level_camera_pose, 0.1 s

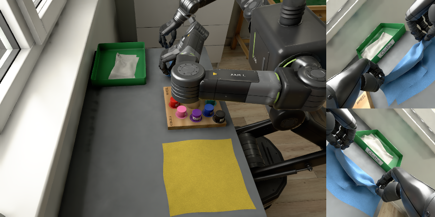R 26 641 1017, 0 100 0, -97 0 -24, 0, tips 17 40 123, 23 54 126, 4 55 126, -13 48 122, -28 49 109. L 32 641 825, 1 100 0, 98 -1 -17, 0, tips 17 -48 121, 22 -61 126, 4 -56 125, -12 -53 122, -27 -55 109. Base. Camera 687, 0 74 67, 100 0 0
R506660504500600500403500476000t500500500i500500500m500500500r500500500l500500500 L508660456501600500598499483000t500500500i500500500m500500500r500500500l500500500 B500500500

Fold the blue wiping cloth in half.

R503663504500600500403500476000t502530485i497480491m501491495r500499499 L505663456501600500598499483000t503478488i498519493m501508496
